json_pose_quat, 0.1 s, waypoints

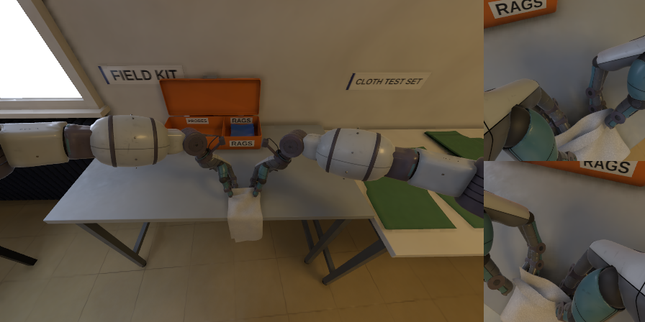R 604 -52 863, -63 36 -69, 77 22 -60, 0, tips 21 49 152, 30 68 154, 6 69 153. L 604 42 871, -63 -37 -68, -77 21 60, 28, tips 22 -34 153, 30 -82 154, 6 -82 154. Base. Head 0 45. Camera 196 0 1448, 71 0 -71, 0 -100 0
{"right": {"position": [0.604, -0.052, 0.863], "rotation": [0.386, -0.619, -0.678, 0.087], "gripper": 0.000, "thumb": [0.021, 0.049, 0.152], "index": [0.030, 0.068, 0.154], "middle": [0.006, 0.069, 0.153]}, "left": {"position": [0.604, 0.042, 0.871], "rotation": [0.391, 0.624, -0.671, -0.087], "gripper": 0.028, "thumb": [0.022, -0.034, 0.153], "index": [0.030, -0.082, 0.154], "middle": [0.006, -0.082, 0.154]}, "base": [0.000, 0.000, 0.000], "head": [0.001, 0.786]}

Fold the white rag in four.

{"right": {"position": [0.604, -0.052, 0.864], "thumb": [0.024, 0.068, 0.144], "index": [0.029, 0.056, 0.149], "middle": [0.006, 0.064, 0.151]}, "left": {"position": [0.621, 0.045, 0.877], "gripper": 0.030, "thumb": [0.022, -0.033, 0.153], "index": [0.030, -0.083, 0.154], "middle": [0.006, -0.083, 0.154]}, "head": [0.006, 0.777]}
